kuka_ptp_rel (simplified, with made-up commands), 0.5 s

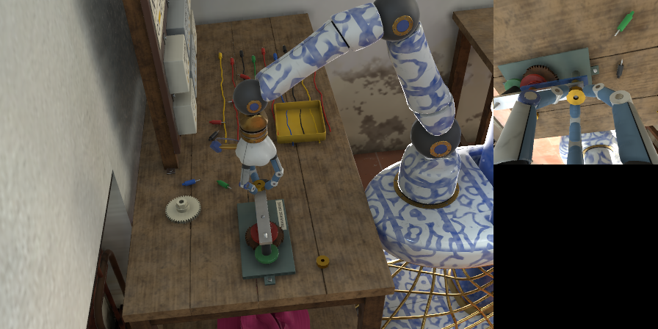R joints 11 16 11 105 -3 60 138, 483 -14 112, 0 0 -100, -73 -68 0, 25, tips 0 -20 146, 18 11 146, -18 9 146. Torso joints 399. Base. Camera 605 931 1037, -8 -74 -67, -98 18 -8

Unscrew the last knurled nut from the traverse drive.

PTP_REL {A1 6.59, A2 0.53, A3 7.99, A4 0.00, A5 -2.82, A6 0.23, A7 -61.47}
GRIP(9.6)
SET_thumb({thumb_x 0.0, thumb_y 2.4, thumb_z -1.1})
SET_index({index_x -2.7, index_y -1.8, index_z -2.1})
SET_middle({middle_x 4.6, middle_y -1.5, middle_z -2.1})
